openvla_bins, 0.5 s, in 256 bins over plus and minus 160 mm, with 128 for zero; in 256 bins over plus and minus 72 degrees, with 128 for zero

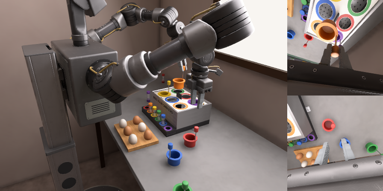R 222 34 882, 2 90 43, 43 38 -82, 33. L 215 -146 1134, 22 95 20, 74 -30 60, 19. Base. Camera 1459, -2 -90 -43

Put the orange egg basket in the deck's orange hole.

128 128 128 128 128 128 76 134 188 91 129 151 139 31 128 128 128
